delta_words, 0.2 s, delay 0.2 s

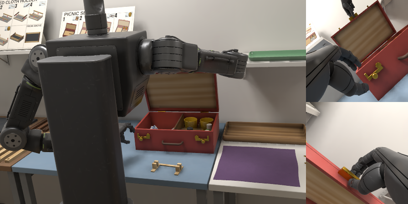R 85 316 1551, 14 87 47, 25 -49 84, 3, tips 13 28 103, 20 44 104, 7 44 104, -8 35 47, -18 35 43. L -147 562 1356, 41 67 62, -37 74 -56, 37, tips 13 -15 104, 20 -64 105, 5 -64 105, -8 -34 55, -18 -33 50. Base. Camera 1468, -2 29 96, 100 8 0

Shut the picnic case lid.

R left 5 down 7 near 16 tipaway 3 tipright 1 close 3t502518493i498492497m498491495r500500500l500500500 L right 0 open 1t500500500r500500500l500500500 B500500500
